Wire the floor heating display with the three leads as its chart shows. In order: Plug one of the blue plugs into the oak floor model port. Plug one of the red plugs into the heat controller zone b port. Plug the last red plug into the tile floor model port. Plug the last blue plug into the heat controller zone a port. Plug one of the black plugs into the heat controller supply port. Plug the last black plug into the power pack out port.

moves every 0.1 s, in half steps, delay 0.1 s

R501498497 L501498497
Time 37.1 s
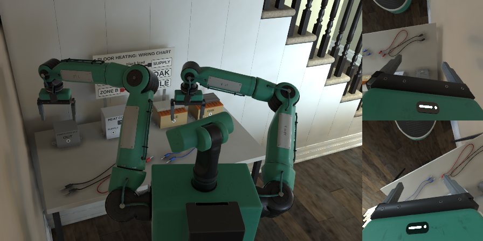C534 R523709566500600499400500492110e614667550 L394706555499600500400499491110e480641519

B501498499
B504493497
B509487494
B514480490
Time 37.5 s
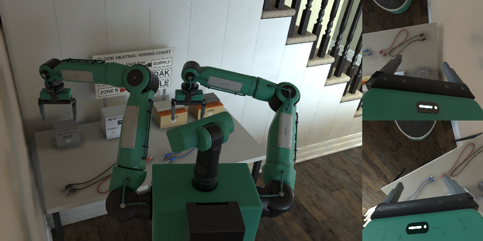C534 R525708567500600499400500492110e615667550 L396706556500600500400500492110e481641520

B519473487
R507500501 B523466484
B526461482
B529456479
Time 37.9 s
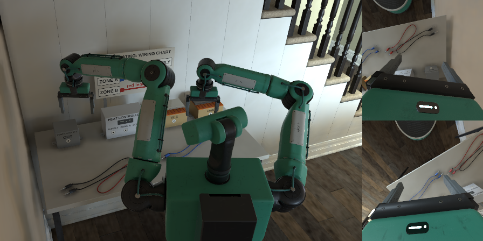C534 R542709577500600499400500496110e630667556 L413706572500600500400500496110e495641530

B532451477
B535448475
B537444473
B539441472
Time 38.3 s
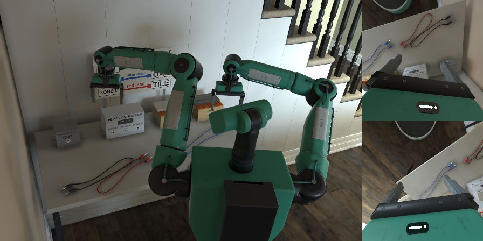C534 R571709591500600499400500503110e656667564 L441706595500600500400500503110e519641547

B539439472
B540439471
B540438470
B540439470
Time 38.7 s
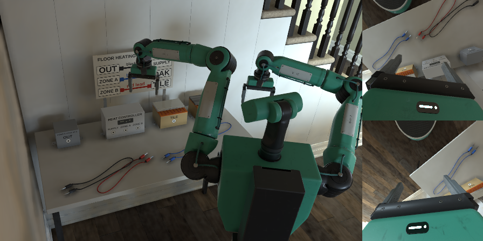C534 R608709606500600499401500512110e689667572 L479706621500600500401500511110e552641566

B539441472
B538443473
B536445474
B533449476
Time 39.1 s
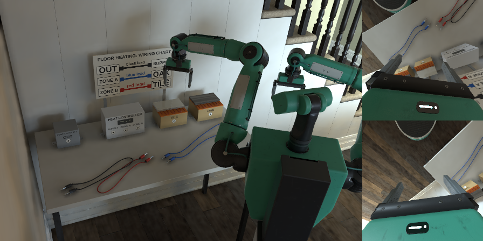C534 R645709618500600499402500520110e723667577 L518706643500600500402499519110e586641583

B530454478
B527460481
B524465483
B519471486
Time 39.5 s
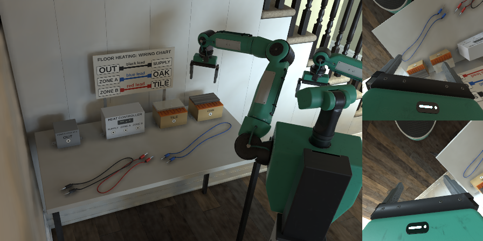C534 R674709624499600499403500526110e751667578 L548706657499600500403499525110e614640593

B515477489
B510485493
B506491496
hold
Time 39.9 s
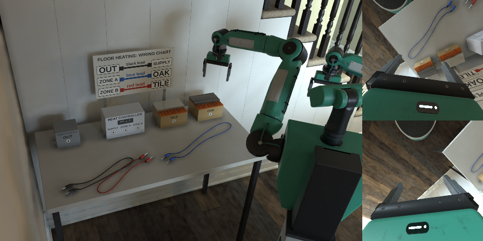C534 R687709627499600499404500529110e764667579 L563706663499600500404499528110e628640598

hold
hold
hold
hold
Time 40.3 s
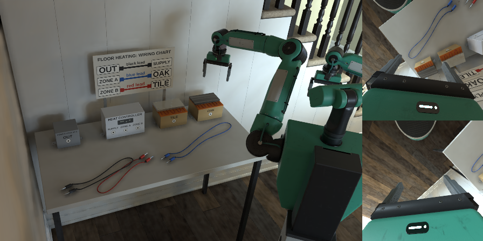C534 R687709626500600499404500529110e765667579 L562706663500600500404500528110e629640599

hold
hold
hold
L492508491502490499492
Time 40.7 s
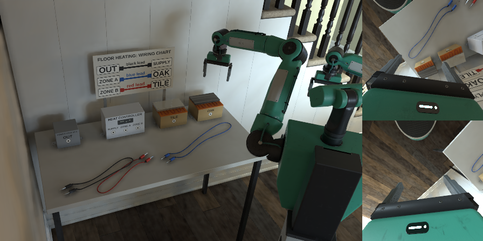C534 R687709627500600499404500529110e765667579 L562706663500600500404500528110e629641599

L483520486504480498484
L470536476506466499500
L461548469509454501493
L454554465511448500500e498512516
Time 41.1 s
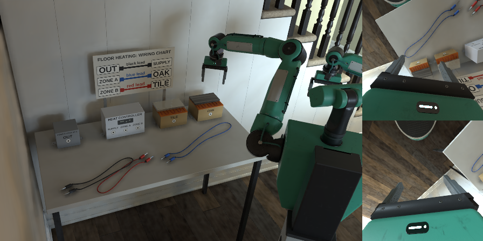C534 R687709627500600499404500529110e765667579 L558712660500600504401500510087e629642600

L454554463511446500492e495512518
L451554462510446502500e494518522
L452554464511448504492e497524528
L452554464509448505500e497526529
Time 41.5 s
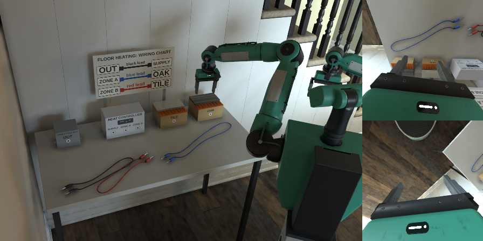C534 R687709627500600499404500529110e765667579 L549722654498599510403500476079e628644603

L451554462509446505492e495528533
L451554462509446507500e494530535
L451556462509446507492e492534536
L451556462508448508500e491538539
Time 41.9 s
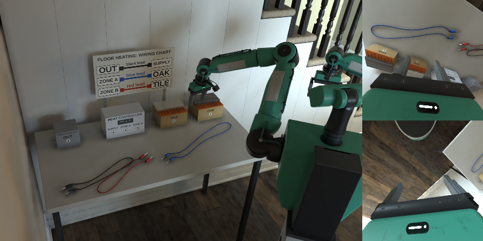C534 R687709627500600499404500529110e765667579 L539734647489598515419500441063e627649610

L450554460506448508493e489542540
L450552460507448510500e489544540
L449554459505446511492e488550542
L452554460505446511500
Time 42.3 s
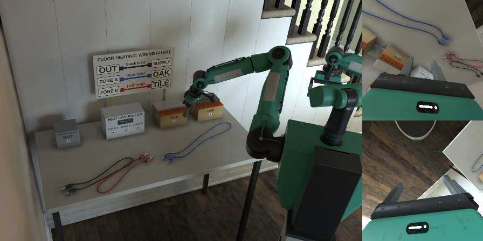C534 R687709627500600499404500529110e765667579 L527748638477596513452500413040e624657617

L452554460505448511492
L452554460502448510500
L451554458500448511500
L451554458500446511500e479576542
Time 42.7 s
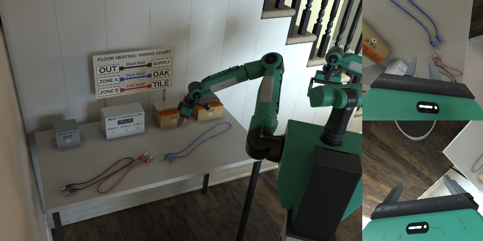C534 R687709627500600499404500529110e765667579 L516760630467594504489500401032e620669626

L457556460500448511500e477578538
L462560462498448512500e481588537
L467566464497448512500e486600534
L475570472497446512500e491612530
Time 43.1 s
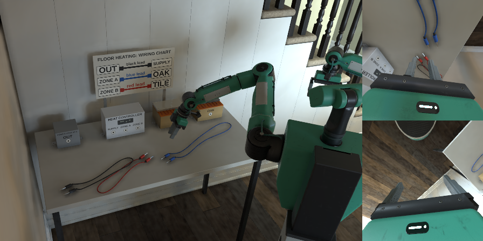C534 R687709627500600499404500529110e765667579 L508771623461592491522500402032e614685635

L483572477496448511500e492612523
L493570483495450509500e496606515
L497564488495454509500e495594509
L501546493497466508500e497572503
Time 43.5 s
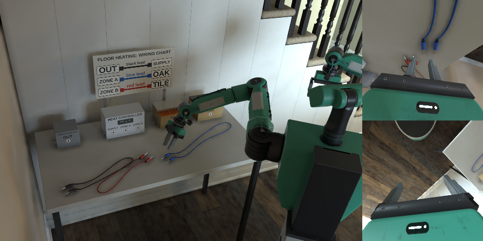C534 R687709627500600499404500529110e765667579 L504788618462588471560499420032e612707640

L501528493500480504500e498542501
L503512497e502526499
L501500497500496500500e500510500
hold
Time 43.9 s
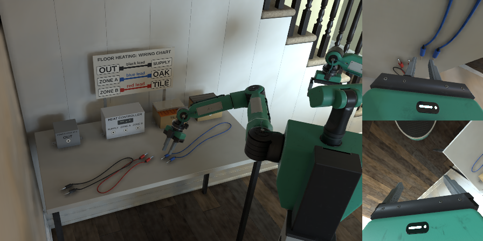C534 R687709627500600499404500529110e765667579 L504794618464587465570500429032e611718640

hold
hold
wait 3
L503496497
hold
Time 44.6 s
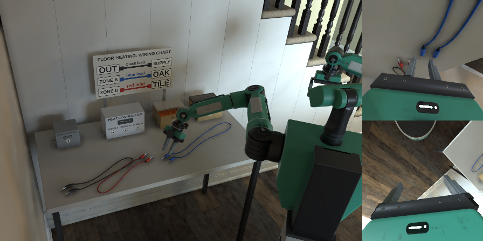C534 R687709627500600499404500529110e765667579 L504794618465587465571500429032e611718640

L503496497
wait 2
L504504505
L505510511
L504520509500498500500
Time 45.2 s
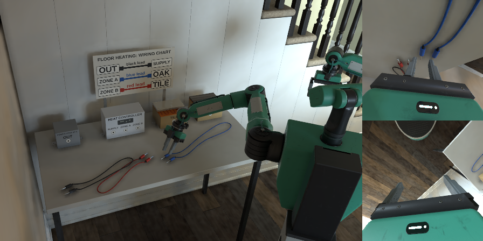C534 R687709627500600499404500529110e765667579 L504794618465587465571500429032e612718640

L504526505
L502524499
L502514499
L501504497
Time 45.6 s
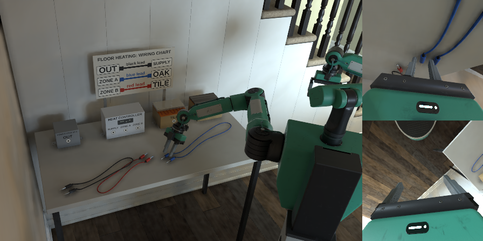C534 R687709627500600499404500529110e765667579 L505800620465587464571500430032e612722640

L501500497500500500468
hold
hold
hold
